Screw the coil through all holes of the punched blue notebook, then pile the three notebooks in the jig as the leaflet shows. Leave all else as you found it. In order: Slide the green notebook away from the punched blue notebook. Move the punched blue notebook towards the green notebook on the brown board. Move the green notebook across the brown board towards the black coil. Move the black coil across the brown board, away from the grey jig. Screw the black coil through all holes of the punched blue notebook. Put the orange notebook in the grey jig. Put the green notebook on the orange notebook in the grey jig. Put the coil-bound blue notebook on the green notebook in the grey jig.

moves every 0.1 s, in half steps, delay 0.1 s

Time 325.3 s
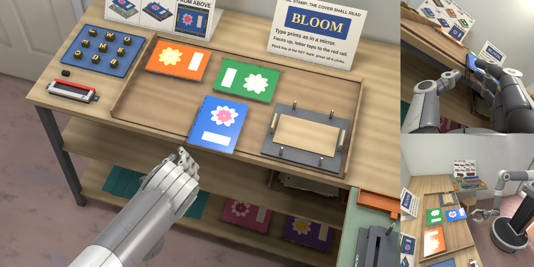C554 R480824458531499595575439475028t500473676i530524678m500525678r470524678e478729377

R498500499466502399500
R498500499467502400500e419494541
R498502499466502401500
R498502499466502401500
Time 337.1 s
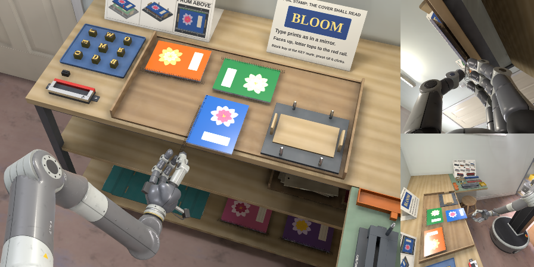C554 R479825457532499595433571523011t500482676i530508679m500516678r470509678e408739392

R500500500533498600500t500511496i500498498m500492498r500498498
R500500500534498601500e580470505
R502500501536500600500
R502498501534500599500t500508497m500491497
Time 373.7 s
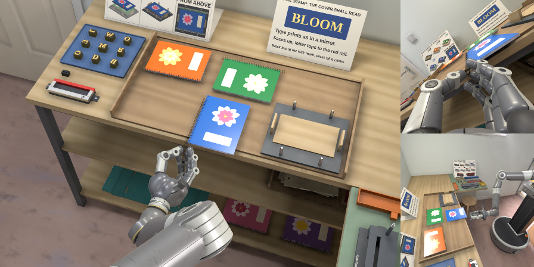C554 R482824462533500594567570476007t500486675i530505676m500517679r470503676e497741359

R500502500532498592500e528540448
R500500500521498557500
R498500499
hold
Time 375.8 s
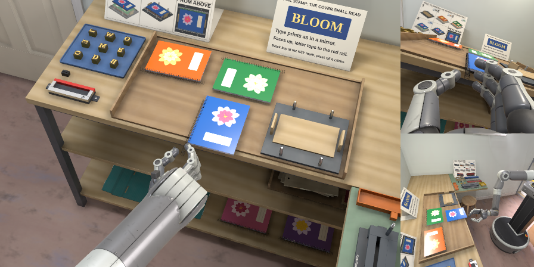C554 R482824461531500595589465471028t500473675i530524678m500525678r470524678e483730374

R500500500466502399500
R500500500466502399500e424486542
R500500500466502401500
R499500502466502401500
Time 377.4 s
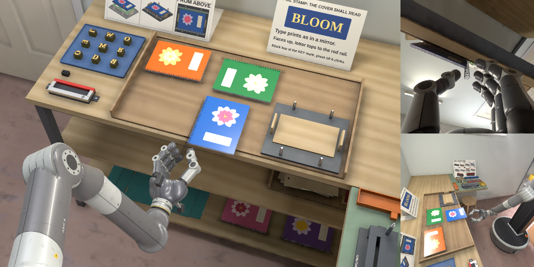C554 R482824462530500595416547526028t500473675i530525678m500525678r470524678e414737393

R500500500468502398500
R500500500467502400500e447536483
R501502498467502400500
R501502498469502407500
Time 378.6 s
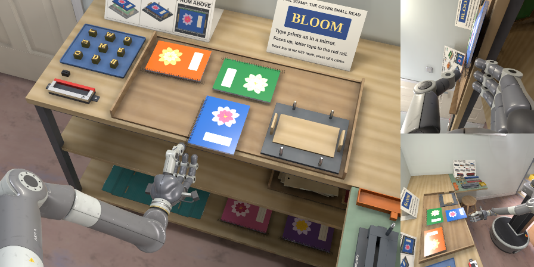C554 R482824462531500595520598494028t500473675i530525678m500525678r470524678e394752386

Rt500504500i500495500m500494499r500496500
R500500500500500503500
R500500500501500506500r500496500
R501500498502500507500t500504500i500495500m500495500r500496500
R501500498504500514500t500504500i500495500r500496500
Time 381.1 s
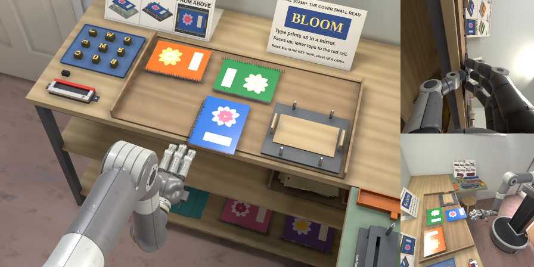C554 R482824463532500595518402493008t500484675i530501676m500516679r470505676e462726386

R500502500533498600500e570514461
R500502500533498600500
R500500500534498601500e563520456
R501502498534498601500
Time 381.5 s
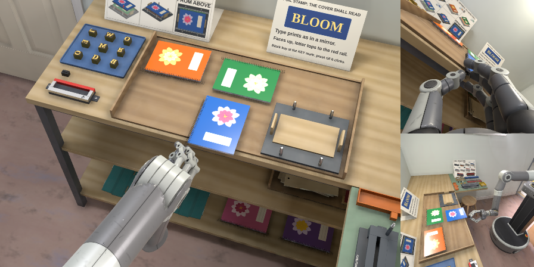C554 R482824463532500595581447473008t500484675i530501676m500515678r470504676e478729377

R500502500533496600500
R500502500533496600500e554528448
R500502500533498600500
R498502499533498600500e544536448
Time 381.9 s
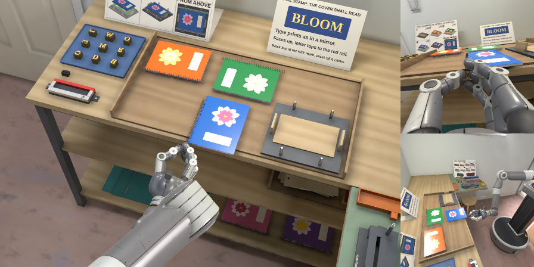C554 R483824463531500595591527470008t500484675i530501676m500515678r470504676e491735366

R501500498534498601500
R500500500534498599500e535546443
R500502500532498592500
R498502499519498556500
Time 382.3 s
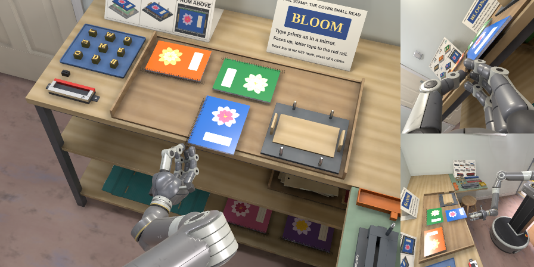C554 R483824463532500595544588485008t500484675i530501676m500516678r470504676e501745354

R500502497507498521500
R498502499
hold
hold
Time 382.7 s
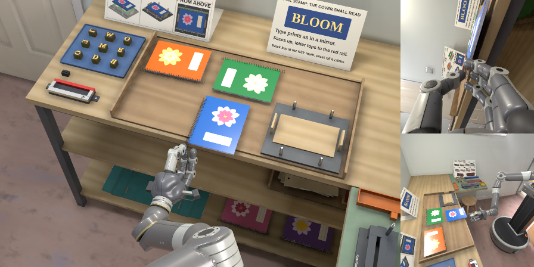C554 R483824463531500595519598494008t500484675i530501676m500516678r470504676e503749349

hold
R500500500500500497500t500503499m500496499
Rt500501500m500499500
R500500500498500496500t500498500i500502500m500501500r500502500
R500500500498500493500t500497500i500503500m500503500r500503500
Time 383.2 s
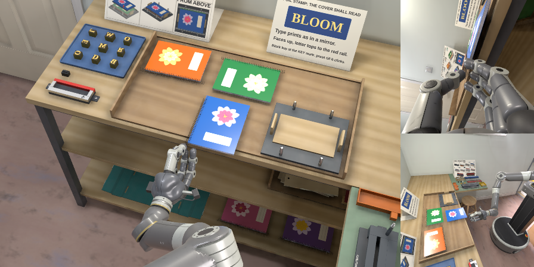C554 R483824463531500595521598494009t500484675i530501676m500516679r470504676e503748349

R500500500496500486500t500496499i500505500m500504499r500505500e494488513
R500500500491500473500t500491500i500514501m500508500r500514501
R499500502482500442500t500491501i500519502r500516502
R500500500472502414500t500494501i500518502r500514502e470460550
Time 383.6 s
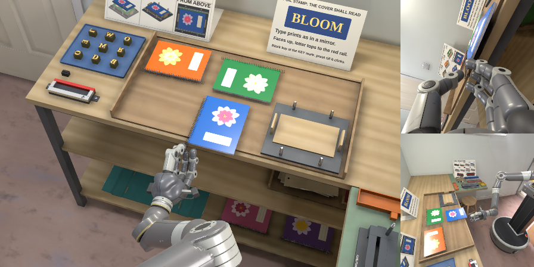C554 R483824463531500595533594490017t500480675i530506676m500520678r470509676e502746352

R500500500466502401500r500509501
R499500502466500399500
R500500500467500400500m500500499e454462555
R500498500467502400500i500501500
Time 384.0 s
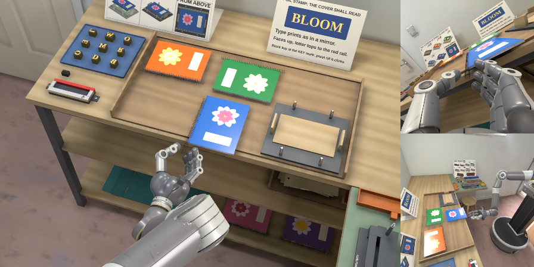C554 R482824463530500595585545473028t500474676i530523678m500525679r470523678e494737363

R499498502467502400500i500501500e442466554
R500500500467502400500
R500502500467502400500
R500502500467502400500e430480549
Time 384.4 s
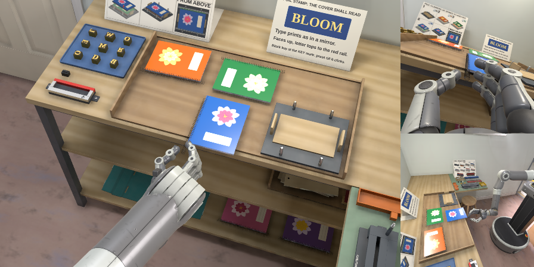C554 R483824463530500595589465472027t500474676i530524678m500525678r470524678e482730375

R500500500467502400500
R497500500467502400500
R500500500467502400500
R500500500467502400500e419498535
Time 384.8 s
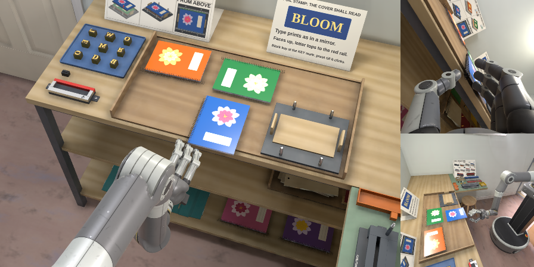C554 R483824463530500595537408488027t500474676i530524678m500525678r470524678e466726384

R500500500467502400500
R497502500467504400500
R500504497467504400500
R500502500466502399500
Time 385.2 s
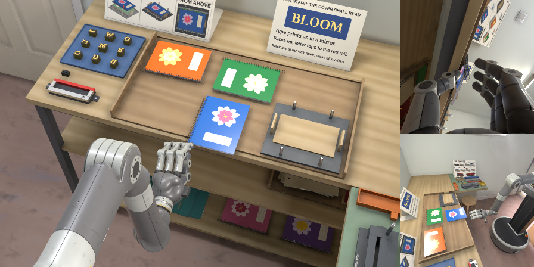C554 R483824463530500595461409512027t500474676i530524678m500525678r470524678e449727391

R500500500467502400500
R498500499467502400500
R500502497467502400500
R500500500467502400500
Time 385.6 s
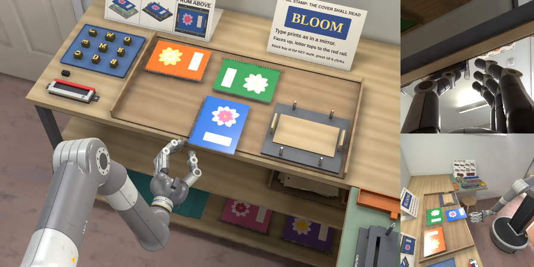C554 R483824463530500595410468528027t500474676i530525678m500525678r470524678e431730394

R500502500467502400500
R498502499467502400500
R500502497468502398500
R501502498468502398500
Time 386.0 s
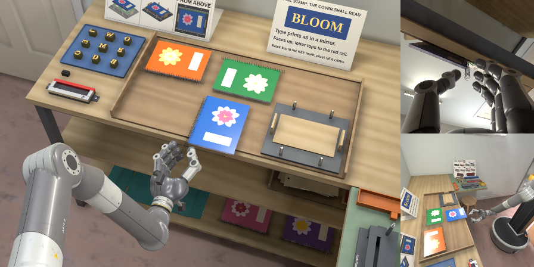C554 R483824463530501595416547526027t500474676i530525678m500525678r470524678e414737393

R501502498469502401500
R500500497467502400500
R500502497467502400500
R500502500469502407500e458538479
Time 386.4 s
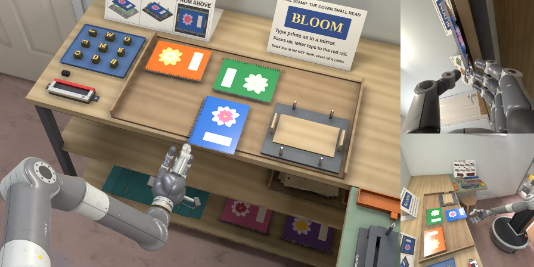C554 R483824463530500595475597508027t500474676i530525678m500525678r470524678e400747389

R500502500482502442500
hold
hold
hold
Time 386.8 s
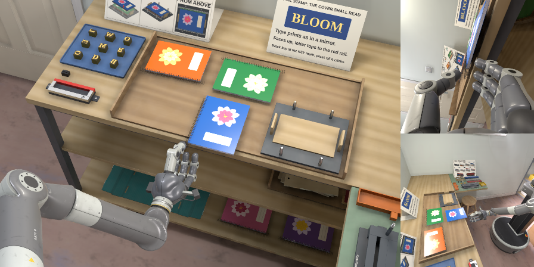C554 R483824463531500595520598493027t500474676i530525678m500525678r470524678e395752386

Rt500505500i500495500m500496500r500496500
hold
R500500500502500504500t500505500i500495500r500496500
R500500500502500507500t500505500i500495500m500496500r500496500
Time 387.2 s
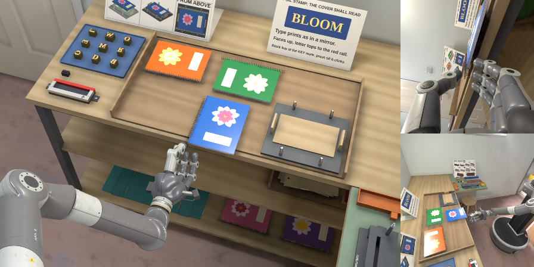C554 R483824463531500595519598494021t500477676i530521678m500522678r470521678e395752386

R500500500504500514500t500505500i500495500m500496500r500496500
R501498498509500527500t500505500i500495500m500496500r500496500
R501500498520500559500t500505500i500495500m500496500r500496500
R502502501528500586500t500505500i500495500m500496500r500496500e547462522
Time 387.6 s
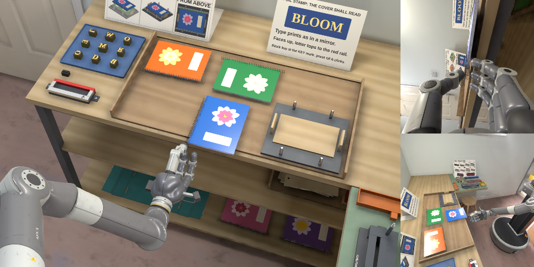C554 R483824463531500595501600500012t500482676i530515678m500518678r470517678e396751387

R500500503533498597500t500501500i500495500m500496500r500496500
R502498501533498600500t500499500i500495500m500501500r500496500
R500500500532498602500i500495500r500496501
R500500500532500602500i500496500r500496501
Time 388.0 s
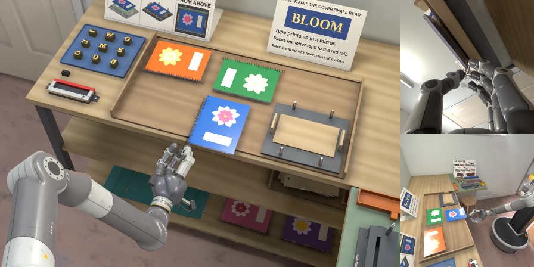C554 R483824463531500595433571522011t500483676i530510678m500517678r470513678e407742391

R502500501533500600500r500495500
R502498501534498601500t500503499i500499499m500498499r500499499e573464507
R502500501533498600500t500507498i500497499m500496499r500498499
R502500501533498600500t500511496i500496498m500494498r500497498
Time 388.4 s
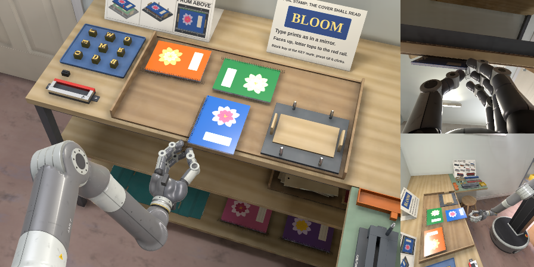C554 R483824463531500595405497531011t500483676i530507678m500518678r470509678e421734394

R500500500533498600500
R500500500533498600500i500497499m500493498
R502500501533498600500m500492498r500498499
R500500500533498600500
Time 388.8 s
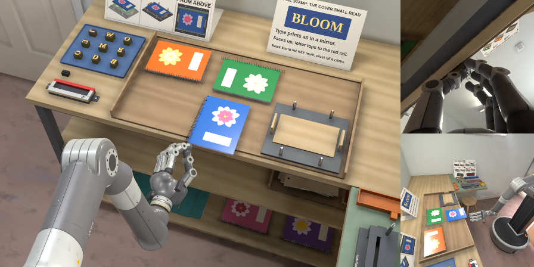C554 R483824464532500595437425521008t500487675i530503676m500518678r470506676e438728393

R500500500534498601500
R501500498534498601500
R503500500533498600500
R500500500533496600500
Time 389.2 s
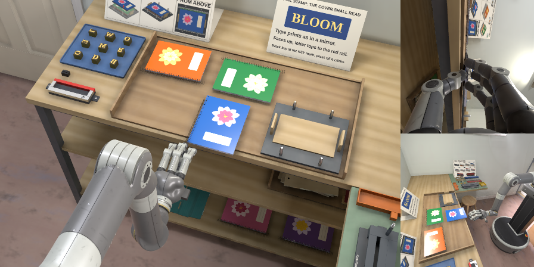C554 R483824464532499595509400496008t500487675i530502676m500518678r470505676e457726388

R500502500533496600500
R501504498533498600500e568510462
R501502498533498600500
R500502500533498600500
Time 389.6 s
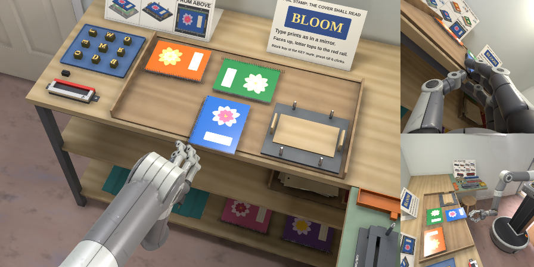C554 R483824464532500595575439475008t500487675i530502676m500518678r470505676e473728380

R500502500533498600500e563524453
R500502500533496600500
R498500499534496601500e551530451
R501500498534498601500
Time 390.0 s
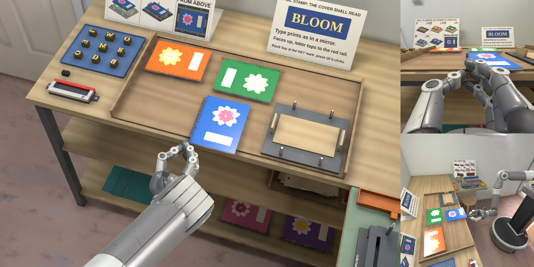C554 R483824464531500595594516469008t500487675i530502676m500518678r470505676e488733370

R500502500533498600500
R498504499533498600500m500491497e543544442
R500500500533498600500
R500500500531498593500e530542450
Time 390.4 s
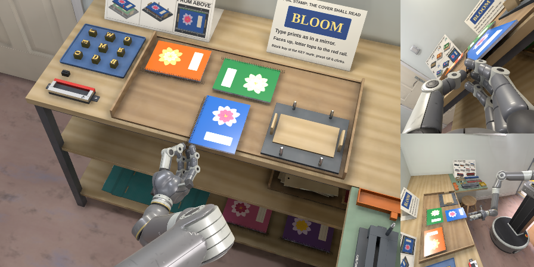C554 R483824464532500595553583482008t500487675i530502676m500518678r470505676e498742358

R498502499521498557500
hold
hold
hold
